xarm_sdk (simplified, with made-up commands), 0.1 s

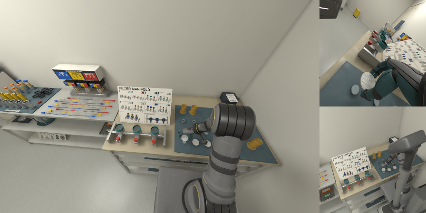R 382 38 879, 0 2 -100, 23 97 2, 42, tips 12 10 105, 18 65 105, 3 65 105. Base. Camera 19 168 1551, 68 8 -73, 11 -99 0
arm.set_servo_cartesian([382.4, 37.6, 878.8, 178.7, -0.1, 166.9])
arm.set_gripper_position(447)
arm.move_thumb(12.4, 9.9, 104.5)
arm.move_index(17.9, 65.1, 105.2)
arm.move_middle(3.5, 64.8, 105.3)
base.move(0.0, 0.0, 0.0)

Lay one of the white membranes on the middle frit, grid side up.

arm.set_servo_cartesian([382.9, 83.2, 928.8, 178.7, -0.1, 170.7])
arm.set_gripper_position(290)
arm.move_thumb(12.7, 12.9, 104.4)
arm.move_index(17.7, 62.2, 105.6)
arm.move_middle(3.4, 64.6, 105.3)
base.move(-0.1, 0.0, 0.0)
